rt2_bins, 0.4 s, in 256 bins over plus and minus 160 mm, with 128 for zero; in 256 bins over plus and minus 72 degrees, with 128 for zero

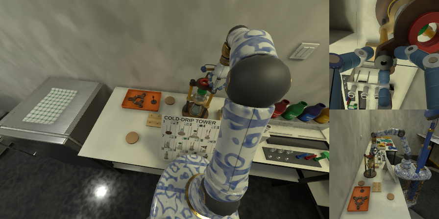R 528 -35 321, 0 0 -100, 93 -38 0, 35, tips 0 -26 147, 22 13 147, -22 13 147. Base. Head 8 53. Camera 13 161 774, 59 8 -80, 14 -99 0

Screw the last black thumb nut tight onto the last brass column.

0 128 128 128 128 128 212 191 128 128 128 128 128 128 128 128 128 128 128 128 128 128
